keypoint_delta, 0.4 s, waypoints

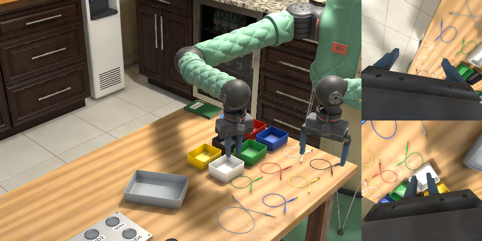R 160 872 1369, 0 100 1, -94 1 -33, 24. L 408 809 1245, 0 100 0, -84 0 53, 110. Camera 989, 0 48 88, 100 1 0

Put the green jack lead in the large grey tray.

R506572479497501502499501497 L501500500
